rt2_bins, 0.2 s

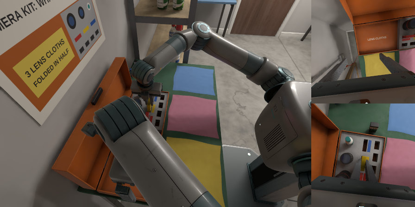R 667 -104 872, 0 -26 -97, -100 0 0, 15. L 622 284 1019, 0 0 -100, 0 -100 0, 128. Base. Camera 535 423 1503, 12 -64 -76, -99 -16 -2

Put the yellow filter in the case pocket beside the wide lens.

0 129 128 124 128 128 128 228 128 128 128 128 128 128 0 128 128 128
